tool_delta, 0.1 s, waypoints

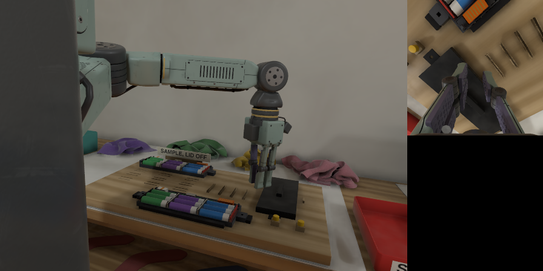R 147 232 646, -1 100 -1, -50 0 87, 23. Base. Camera 316, 1 20 98, 100 -5 0

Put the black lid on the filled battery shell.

R397529499500498435500 B500500500
